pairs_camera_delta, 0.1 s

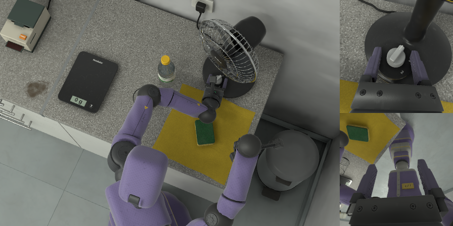R 217 139 1520, 3 29 96, 38 88 -28, 68. L 180 -125 1896, 27 -73 62, 96 26 -10, 48. Camera 2708, -3 -29 -96

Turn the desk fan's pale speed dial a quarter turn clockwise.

R: position x=+0 y=+0 z=+0 | L: position x=+1 y=-2 z=+3 rotation rx=-0.1 ry=+0.0 rz=+0.0 grip=-40
